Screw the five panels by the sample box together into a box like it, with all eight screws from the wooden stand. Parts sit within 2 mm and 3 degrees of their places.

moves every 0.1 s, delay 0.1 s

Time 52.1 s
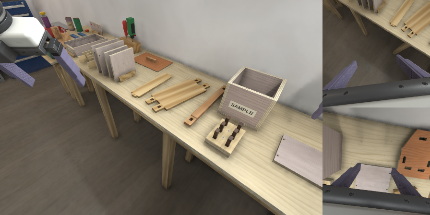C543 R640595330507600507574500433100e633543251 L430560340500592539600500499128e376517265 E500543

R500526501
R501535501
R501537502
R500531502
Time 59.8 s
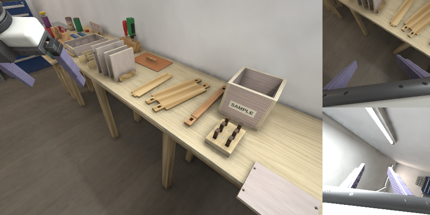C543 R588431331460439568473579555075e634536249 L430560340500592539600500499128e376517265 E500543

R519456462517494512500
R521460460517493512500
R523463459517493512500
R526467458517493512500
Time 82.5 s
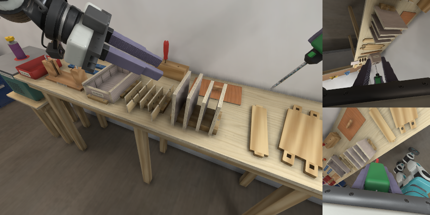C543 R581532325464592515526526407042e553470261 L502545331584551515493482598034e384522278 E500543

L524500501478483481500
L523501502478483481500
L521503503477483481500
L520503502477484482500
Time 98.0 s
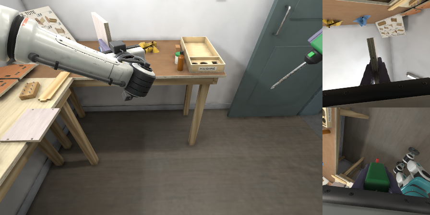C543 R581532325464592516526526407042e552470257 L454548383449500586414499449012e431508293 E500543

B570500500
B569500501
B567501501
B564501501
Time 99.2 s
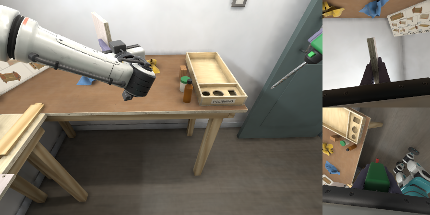C543 R581533325464592515526526407042e553470259 L454548383449500586414499449012e431508295 E500543

B508500500
B502500502
B499500509
B499500519
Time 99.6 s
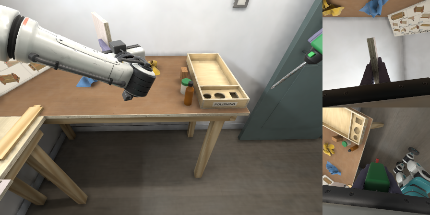C543 R581532325464592515526526407042e553470261 L454548383449500586414499449012e431508297 E500543

B500500529
R499499501 L498500500 B501500538
B501500545
R499499500 L498499499501499500500 B500500553
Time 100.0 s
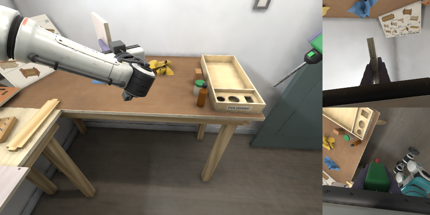C543 R581532325464592516526526407042e552470261 L454548383449500586414499449012e430508297 E500543

Le503499500 B500500560
B500500566
R499498500 B500500570
B500500574
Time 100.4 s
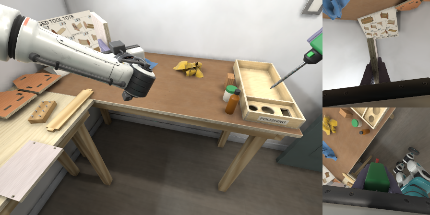C543 R581533326464592515526526407042e554470260 L453548382449500586414500449012e433508299 E500543

B500500577
B500500579
L499500499 B500500580
B500500579
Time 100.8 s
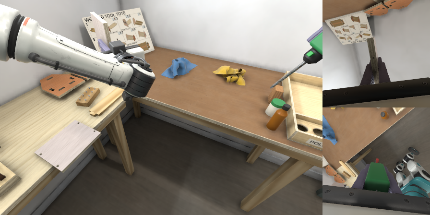C543 R580532326464592515526526407042e554470260 L454548382449500586414500449012e434508299 E500543

B500500577
R500499499 L500499500 B500500574
B500500570
B500500566
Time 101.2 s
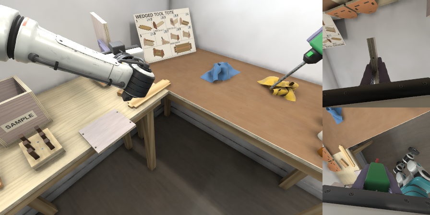C543 R580532326464592515526526407042e554470260 L453548382449500586414500449012e433508299 E500543

L501499499 B500500560
B500500552
R501499499 B500500544
L501499500 B500500537
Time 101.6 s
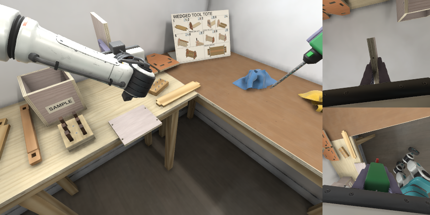C543 R580532326464592515526526407042e552470261 L454548382449500586414500449012e431508297 E500543

B500500528
L501500500 B500500519
R501499499 L502499500500500500500 B500500509
R502499499 L502499500
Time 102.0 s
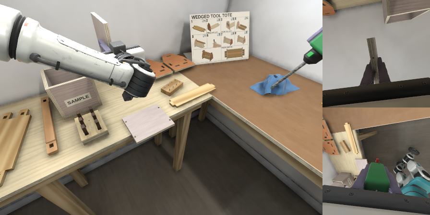C543 R581532326464592515526526407042e553470261 L454548383449500586414500449012e432508297 E500543

hold
hold
hold
L499502500
L498512500501499499500
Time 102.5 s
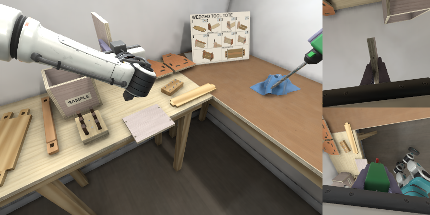C543 R581532325464592516526526407042e553470261 L454548383449500586414500449012e432508297 E500543

L497525501501498497500
L495539502501497496500
L492547501501497496500
L491551500501498496500
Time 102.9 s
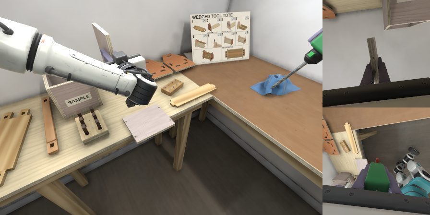C543 R581532325464592516526526407042e553470261 L453556383447501585415503447012e433516300 E500543

L491551499500498496500
L491551499499499498500e498540505
L492550500498501501500e492545503
L493545502498503505500e490546499
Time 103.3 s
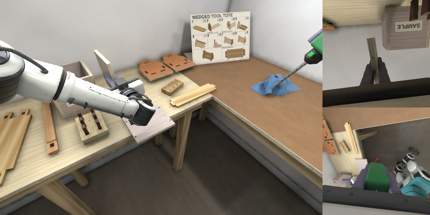C543 R581533325464592516526526407042e553470261 L449582383443504582418508443012e434532303 E500543

L495537503499503507500e491542496
L497527502500503505500e496532496
L499521500e500521497
L500515500e500517497
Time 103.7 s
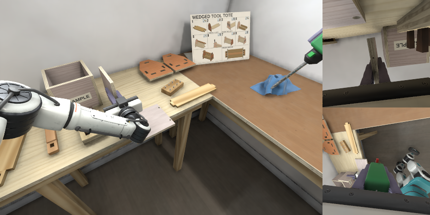C543 R581532325464592516526526407042e553470261 L447598384446501584416501446012e431550302 E500543

L500513500e500517497
L499508500e497511497
hold
hold
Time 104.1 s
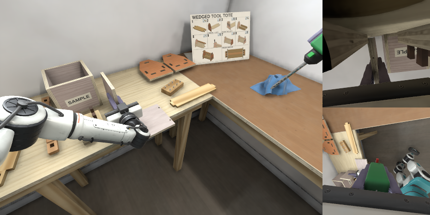C543 R581533325464592515526526407042e553470261 L446604384447501585415500447012e430557301 E500543

hold
hold
L500501500500500501500
L500503500
hold
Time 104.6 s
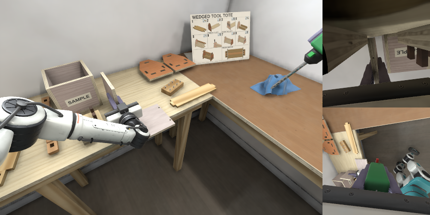C543 R581532325464592515526526407042e553470261 L446605385447500585415500447012e430557301 E500543

L500502499
hold
L500500500
hold
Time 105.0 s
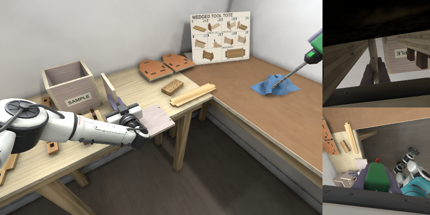C543 R581532325464592516526526407042e553470261 L446606384447500585415499447012e431558300 E500543

hold
L500500500500500500522
hold
hold
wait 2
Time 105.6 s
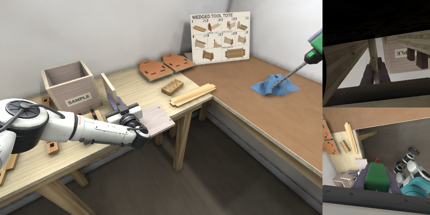C543 R581532325464592516526526407042e553470261 L446606385447500585415499447022e431558300 E500543

hold
L504500494
L510500483
L517500473
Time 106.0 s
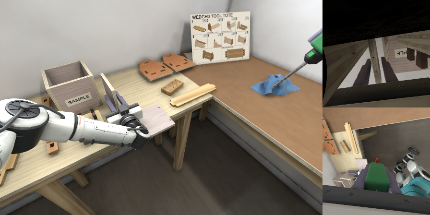C543 R581532325464592516526526407042e553470261 L447606384447500585415499447034e431558300 E500543

L521500467
L522500467500500497500
L522500472498500491500
L518502483495501484500e494493501
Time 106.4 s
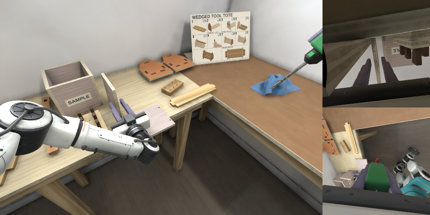C543 R581532325464592515526526407042e553470261 L456606370447501585415501447034e433559300 E500543

L513502495493502476500
L511502502491503471500
L512501504491504469500
L513500503491504469500
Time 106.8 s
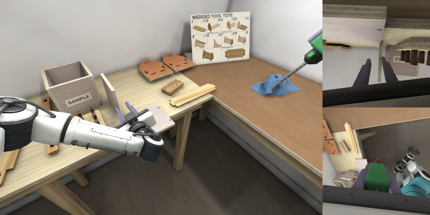C543 R581533325464592515526526407042e553470261 L462607366455528585418524449034e425555300 E500543

L514498502491503469500
L514495499491503469500e466492489
L513493496492503469500
L512489494492502468500
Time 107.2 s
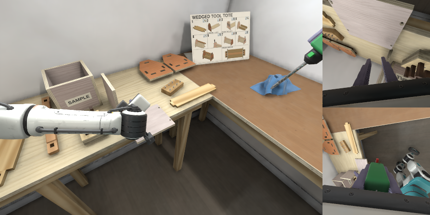C543 R581533325464592515526526407042e553470261 L468606367476553581431549447034e411552296 E500543

L512486491492501468500
L512481488492500469500
L512478485492499469500
L511474482492498469500
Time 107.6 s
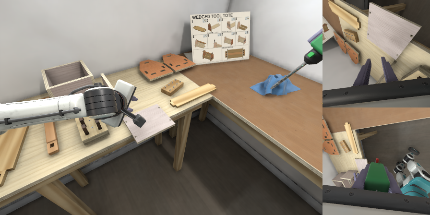C543 R581533325464592515526526407042e553470261 L473601363507567574459569441034e396552288 E500543

L509471480492498469500
L508468479492498469500e472496473
L508468480492497468500
L508468483492497468500
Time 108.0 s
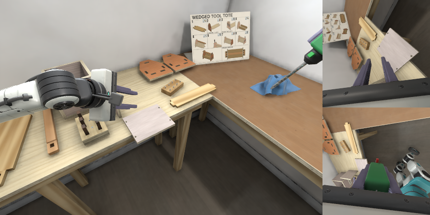C543 R581533325464592515526526407042e553470261 L478587354541564565500571430034e383551278 E500543

L507468485493497469500
L506467488494496469500
L505467490494496469500
L504468492494496468500
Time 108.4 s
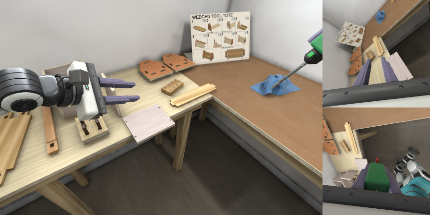C543 R581532325464592515526526407042e553470261 L481572347564546562536553423034e375552266 E500543

L503469494494496468500
L502470495494496469500
L502470496495496471500
L501475497496496476500
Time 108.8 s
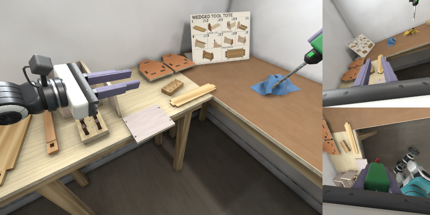C543 R581532325464592515526526407042e553470261 L482558344576518563559522423034e371556258 E500543

L501483498497497483500
L500490499498499490500
hold
L499499500500500499500
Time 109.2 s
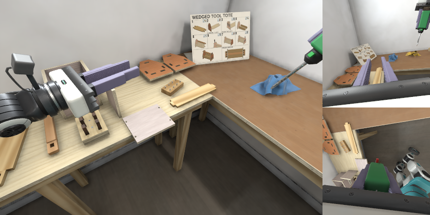C543 R581532325464592516526526407042e553470261 L483550343576501566566501424034e373566255 E500543

hold
hold
B500500501
B500500504
